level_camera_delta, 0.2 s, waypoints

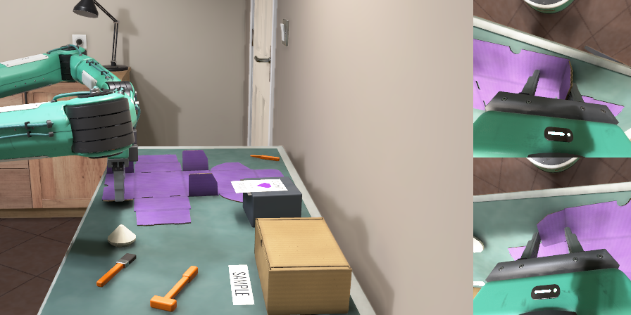R -269 476 1276, 1 100 -9, -18 9 98, 52. L -304 491 1479, 1 100 -8, -17 8 98, 51. Base. Camera 518, 0 29 96, 100 -2 0

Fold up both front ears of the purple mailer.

R498484511510499502499 L501504496497501499499 B500500500
